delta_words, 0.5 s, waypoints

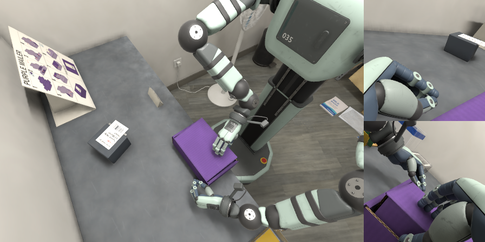R 165 630 241, -10 92 -38, -69 -34 -64, 45, tips 12 9 105, 17 65 106, 4 69 106, -11 66 102. L 54 665 128, -35 44 82, 92 0 39, 0, tips 11 -36 103, 18 -42 105, 3 -41 105, -11 -42 102. Base. Camera 1510, 0 86 50, 100 0 0

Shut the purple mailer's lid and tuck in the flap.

R right 2 down 18 away 2 tipaway 8 tipright 9 open 5t500500499i500505500m499503499r500504500 L right 0t500498499i499503499m500500500 B500500500
